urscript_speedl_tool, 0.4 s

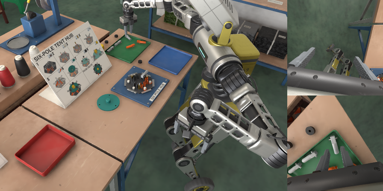R -70 941 1541, 0 100 0, 82 0 57, 30. L 197 757 525, 0 100 0, -73 0 68, 110. Base. Camera 997, 3 71 70, 100 -4 0

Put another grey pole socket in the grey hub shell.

speedl(in_tool([-0.002, -0.002, 0.069, 0.00, 0.00, 0.00]), a=5) # right
rq_move(185) # right
speedl(in_tool([0.000, 0.000, 0.000, 0.00, 0.00, 0.00]), a=5) # left
rq_move(0) # left
set_base([0.000, 0.000, 0.000])
